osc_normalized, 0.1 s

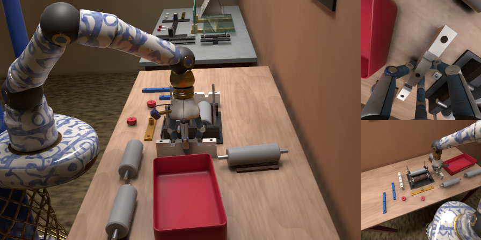R 514 122 37, 5 -11 -99, -35 93 -12, 26, tips 0 -18 149, 19 12 147, -19 11 147. Base. Camera 934 -810 627, -38 81 -44, 92 39 -6

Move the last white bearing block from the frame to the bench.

[0.002, -0.001, 0.006, 0.000, 0.000, 0.000, 0.82, 0.000, -0.069, 0.031, 0.006, 0.000, 0.006, 0.000, 0.006, 0.006, 0.000, 0.000, 0.000]
